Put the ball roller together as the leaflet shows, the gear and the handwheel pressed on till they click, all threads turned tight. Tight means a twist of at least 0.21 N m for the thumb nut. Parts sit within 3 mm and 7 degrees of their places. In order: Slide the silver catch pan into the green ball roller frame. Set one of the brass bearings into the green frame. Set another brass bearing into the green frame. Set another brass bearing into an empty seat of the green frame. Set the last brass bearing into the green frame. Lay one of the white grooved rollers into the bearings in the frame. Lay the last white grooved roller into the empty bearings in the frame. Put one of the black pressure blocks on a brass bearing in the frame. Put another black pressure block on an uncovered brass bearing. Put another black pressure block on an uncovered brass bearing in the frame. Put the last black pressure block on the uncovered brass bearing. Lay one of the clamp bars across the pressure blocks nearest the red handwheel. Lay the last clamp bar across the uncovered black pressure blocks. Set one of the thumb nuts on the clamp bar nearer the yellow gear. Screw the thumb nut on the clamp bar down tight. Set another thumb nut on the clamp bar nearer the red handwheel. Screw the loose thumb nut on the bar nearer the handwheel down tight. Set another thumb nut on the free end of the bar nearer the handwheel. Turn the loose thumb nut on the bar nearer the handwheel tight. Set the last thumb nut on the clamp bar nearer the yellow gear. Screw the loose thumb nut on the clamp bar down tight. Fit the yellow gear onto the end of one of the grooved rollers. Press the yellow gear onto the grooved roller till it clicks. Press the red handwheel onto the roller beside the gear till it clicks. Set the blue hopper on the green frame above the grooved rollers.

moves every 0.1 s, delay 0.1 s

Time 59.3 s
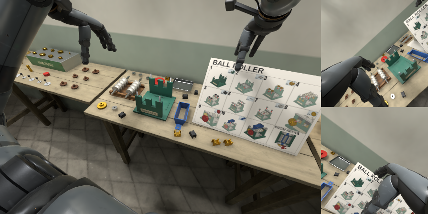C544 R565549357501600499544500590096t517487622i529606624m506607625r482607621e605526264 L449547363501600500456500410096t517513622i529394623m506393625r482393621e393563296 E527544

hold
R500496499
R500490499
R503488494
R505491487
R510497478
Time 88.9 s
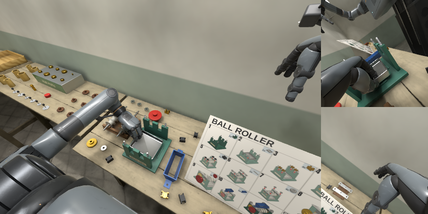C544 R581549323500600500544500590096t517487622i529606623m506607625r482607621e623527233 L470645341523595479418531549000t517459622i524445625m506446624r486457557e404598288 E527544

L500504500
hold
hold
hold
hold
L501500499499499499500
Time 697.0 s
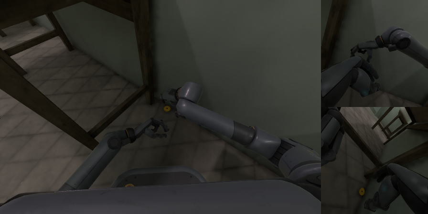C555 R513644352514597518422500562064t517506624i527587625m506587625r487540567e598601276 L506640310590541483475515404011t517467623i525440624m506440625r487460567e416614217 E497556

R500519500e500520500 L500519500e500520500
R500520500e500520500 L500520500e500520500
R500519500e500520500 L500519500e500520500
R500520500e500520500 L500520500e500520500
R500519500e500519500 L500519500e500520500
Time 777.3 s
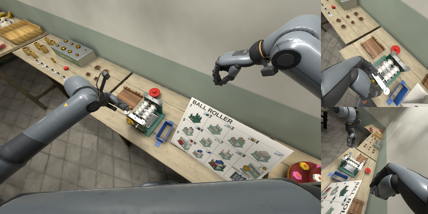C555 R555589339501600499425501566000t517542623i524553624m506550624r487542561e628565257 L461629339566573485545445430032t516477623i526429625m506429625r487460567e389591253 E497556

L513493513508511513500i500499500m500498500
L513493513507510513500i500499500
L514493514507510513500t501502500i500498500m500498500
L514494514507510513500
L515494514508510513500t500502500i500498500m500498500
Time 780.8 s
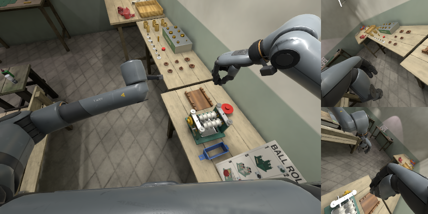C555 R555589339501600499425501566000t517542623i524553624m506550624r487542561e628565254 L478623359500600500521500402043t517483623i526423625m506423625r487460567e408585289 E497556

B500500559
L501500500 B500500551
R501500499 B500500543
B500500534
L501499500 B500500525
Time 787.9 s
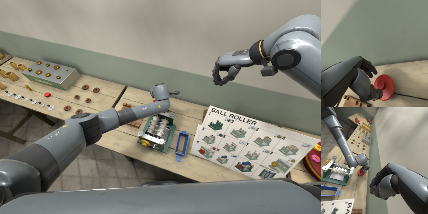C555 R555589339501600499425501566000t517542623i524553624m506550624r487542561e627565257 L497669378500600500531500405043t517483623i526423625m506423625r487460567e442596293 E497556

hold
hold
L500505500t500498500i500502500m500501500
L501509500499499499500t500494499i500504499m500503499r500500499
L501511500t500495500i500505500m500505500r500501500
L500510500500500500500i500502500m500502500r500500499
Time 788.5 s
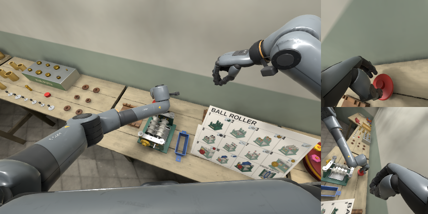C555 R555589339501600499425501566000t517542623i524553624m506550624r487542561e627565257 L498672378501600499532499405038t517480623i526426625m506425624r487460566e444597293 E497556

L500507500t500500501i500501500m500501500r500500501
Lt500498500i500502500m500502500r500499500
Lt501493499i500505499m500504499r500500498
Lt500499500i500501500m500501500r500500501
Lt500502500i500499500r500500501
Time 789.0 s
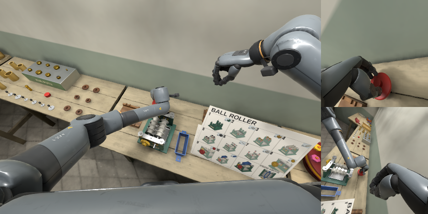C555 R555589339501600499425501566000t517542623i524553624m506550624r487542561e627565257 L498674378500600499532499405029t517475623i526431624m506429624r487460565e446597292 E497556

L500502500
L500504500
L500504500
L500504500
L500504499
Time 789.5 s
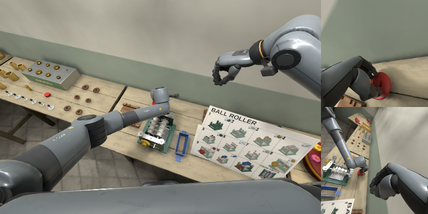C555 R555589339501600499425501566000t517542623i524553624m506550624r487542561e627565257 L497676378500600499532499405033t517478623i526429625m506428624r487460567e447597292 E497556

L500503499
L500502500
L500502500
L500503500
L500503500
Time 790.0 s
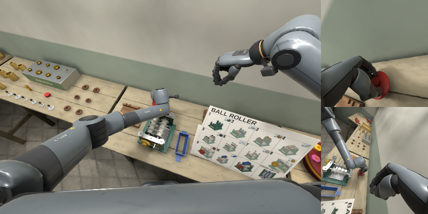C555 R555589339501600499425501566000t517542623i524553624m506550624r487542561e627565257 L498677378500600500532500405034t517478623i526429624m506428624r487460567e448598292 E497556

L500500500
hold
hold
hold
hold
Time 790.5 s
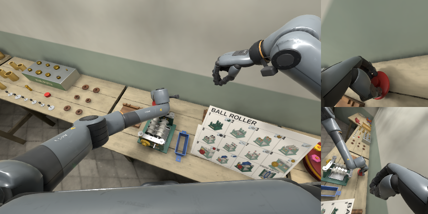C555 R555589339501600499425501566000t517542623i524553624m506550624r487542561e627565257 L498677378500600499532499405034t517479623i526429625m506428624r487460567e448598292 E497556

hold
hold
Lt500497500i500502500m500502500
Lt500495500i500505500m500505500
hold
Lt500496500i500505500m500505500
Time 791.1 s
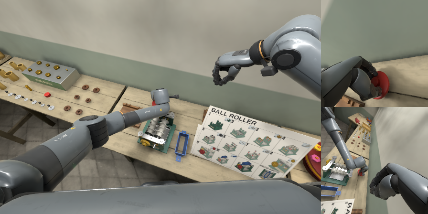C555 R555589339501600499425501566000t517542623i524553624m506550624r487542561e627565257 L498677378500600499532499405028t517476623i525432625m506431624r487460567e448598292 E497556

Lt500496500i500505500m500505500
Li500505500m500505500
Lt500501500i500505500m500499500
Li500505500
Lt500494499i500502499m500504499r500500499
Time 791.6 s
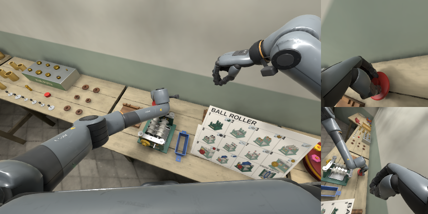C555 R555589339501600499425501566000t517542623i524553624m506550624r487542561e627565257 L498677378500600500532499405022t517474624i525438625m506434625r487460567e448598292 E497556

Lt501484496i500505498m500508497r500500497
Lt502479494i500506497m500510496
Lt502483495m500508497r500500497
Lm500509497r500500497
Li499507498r500500497
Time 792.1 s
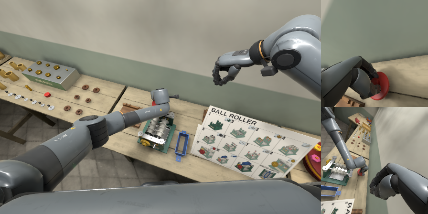C555 R555589339501600499425501566000t517542623i524553624m506550624r487542561e627565257 L498677378500600499532499405018t517472623i525438624m506435624r487459564e448598292 E497556

Lr500500497
hold
Lr500500497
L499498500
L499490500
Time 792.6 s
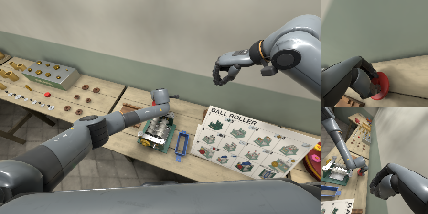C555 R555589339501600499425501566000t517542623i524553624m506550624r487542561e627565257 L498677378500600499532499405018t517472623i525438624m506435625r487459559e447598292 E497556

L500481500r500499498
L501472500501501500500
L500465499503502501500t502483495m500510496r500499499
L500457498506504502500t502481495i499508498m500511496r500499499
L500451498509506503500t502479493i499510497m500512495r500499499e474490504
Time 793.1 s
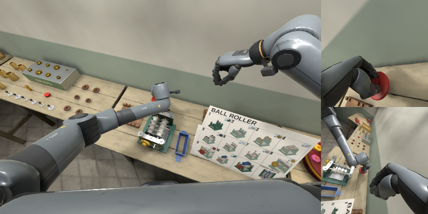C555 R555589339501600499425501566000t517542623i524553624m506550624r487542561e627565257 L498658378498600506527507404018t517471623i525439624m506435625r487458557e438596293 E497556

L500451495511508504500t502478493e474489504
L500455491511508505500e475491501
L499462484512508504500e475495497
L498469477513509504500e473497493
L496478469513509505500e472499488
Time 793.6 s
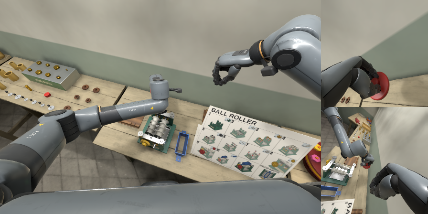C555 R555589339501600499425501566000t517542623i524553624m506550624r487542561e627565257 L497636371493595530510531405018t517471623i525439624m506435625r486458556e423592292 E497556

L495485461513509505500e472501485
L495492456514510505500e472502482
L494496453514510505500e474502481
L494498452514510505500e476501481
L494498452514510505500e478501481
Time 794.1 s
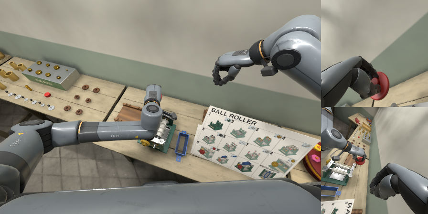C555 R555589339501600499425501566000t517542623i524553624m506550624r487542561e627565257 L495631349492584554491553416018t517471623i525439624m506435625r486458556e409592282 E497556

L494498452514510506500e480500482
L494498452514510506500e483498484
L494499452514510505500e484497485
L493499452514510505500e486497485
L493499453514510505500e488498486
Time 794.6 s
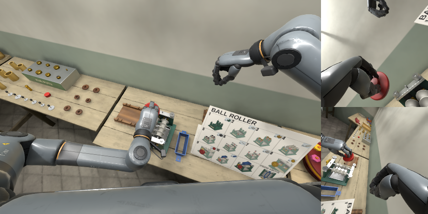C555 R555589339501600499425501566000t517542623i524553624m506550624r487542561e627565257 L492629324497566575471571436018t517471623i525439624m506435625r486458556e399591273 E497556

L494499454515510505500e490498488
L494503455515510505500e493499490
L493508457514510506500e495500491
L493513461514509506500e497503493
L493519463514510505500e501506494
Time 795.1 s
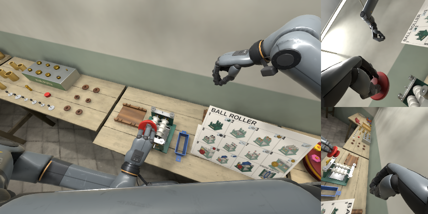C555 R555589339501600499425501566000t517542623i524553624m506550624r487542561e627565257 L488630300506543590454581465018t517471623i525439624m506435625r486458556e395590267 E497556

L493525466514510505500e504508495
L493530469514510506500
L494535471515510506500
L494538473515510505500e510517490
L493537476513510505500e509517486
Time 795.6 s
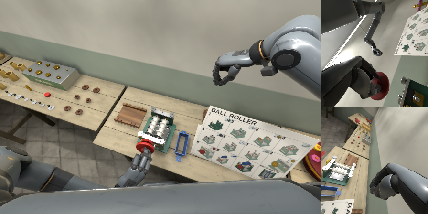C555 R555589339501600499425501566000t517542623i524553624m506550624r487542561e627565257 L485647282523516596442581501018t517471623i525439624m506435625r486458556e399597264 E497556

L494534479512509505500e510516488
L496530486510507505500e513515494
L500526496508505504500
L503522506505504502500
L505519512503503502500
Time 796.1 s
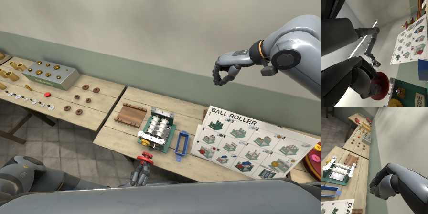C555 R555589339501600499425501566000t517542623i524553624m506550624r487542561e628565257 L485660278532502595438576519018t517471623i525439624m506435625r486458556e406605261 E497556

L505514513503502502500
L504511511502501501500
L502506507
hold
L500500500
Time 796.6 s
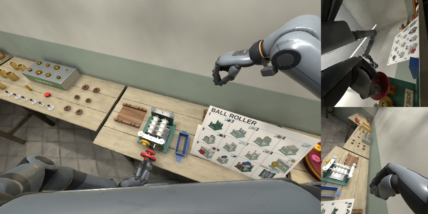C555 R555589339501600499425501566000t517542623i524553624m506550624r487542561e627565257 L487665283534500594437574523018t517471623i525439624m506435625r486458556e410607262 E497556

hold
hold
L503504503
L505507506
L506507507
L506507506499500501500
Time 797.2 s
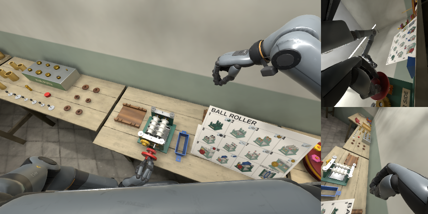C555 R555589339501600499425501566000t517542623i524553624m506550624r487542561e627565257 L489668285534500594437574523018t517471623i525439624m506435625r486458556e412609262 E497556

hold
L501501501
L500500500t503478493m500513495
hold
hold
hold
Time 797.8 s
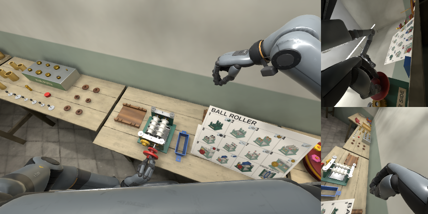C555 R555589339501600499425501566000t517542623i524553624m506550624r487542561e627565257 L489668286534501594437574522018t517471623i525439624m506436625r486458556e413609262 E497556

L500498500
L501498501
L501499502
L501500503
L501500503
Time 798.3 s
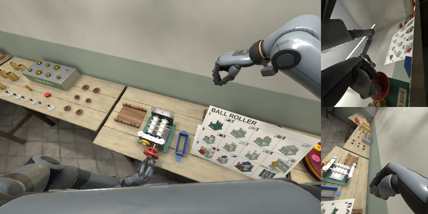C555 R555589339501600499425501566000t517542623i524553624m506550624r487542561e627565257 L489668287534501594437574522018t517471623i525439624m506436625r486458556e413609262 E497556

L502499504
L502499505
L502500505
L502500504
L501500504
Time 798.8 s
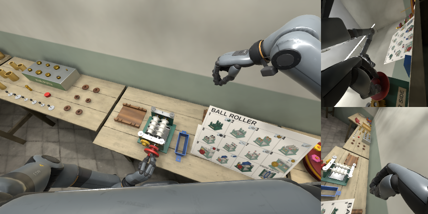C555 R555589339501600499425501566000t517542623i524553624m506550624r487542561e627565257 L490668289534501594437574522018t517471623i525439624m506436625r486458556e414609263 E497556

L501500504
L501500503
L501500503
L501500503
L501499502
